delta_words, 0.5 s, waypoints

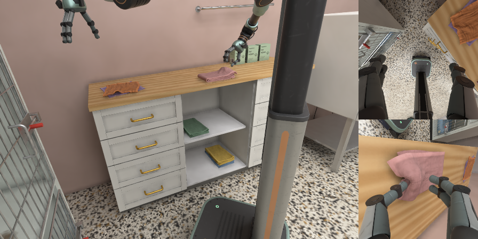R 312 279 1385, -55 79 -27, -74 -61 -27, 45, tips 0 -31 145, 12 30 147, -12 30 146. L -379 40 863, 0 100 0, 40 0 92, 126, tips 0 75 145, 12 -74 147, -12 -74 147. Camera 1249, -3 44 90, 100 7 0

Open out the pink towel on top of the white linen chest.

R right 15 away 2 tipaway 9 cw 5 tipleft 12 open 1t500500500i500500500m500500500 L right 0 tipaway 0
